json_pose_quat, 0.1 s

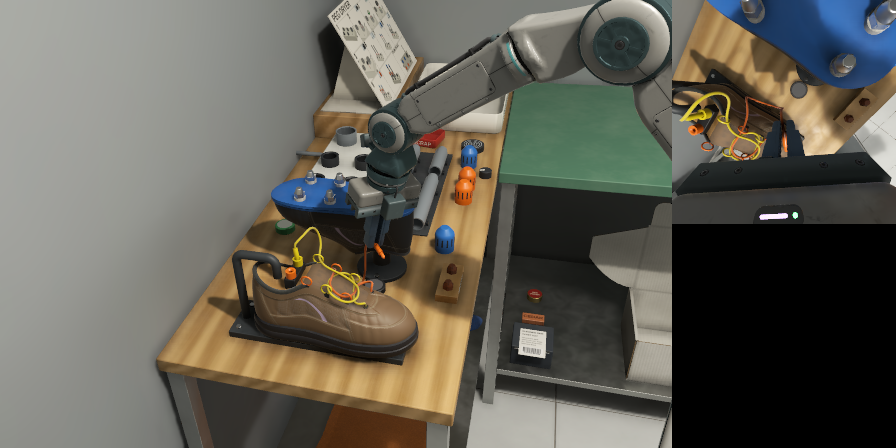R 664 -21 160, 21 1 -98, -52 -84 -12, 7. Camera 184 746 786, 49 -68 -55, -83 -55 -6
{"arm": {"position": [0.664, -0.021, 0.160], "rotation": [0.036, -0.955, 0.277, -0.100], "gripper": 0.007}}

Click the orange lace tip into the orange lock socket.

{"arm": {"position": [0.684, -0.014, 0.177], "rotation": [0.042, -0.911, 0.392, -0.119], "gripper": 0.000}}
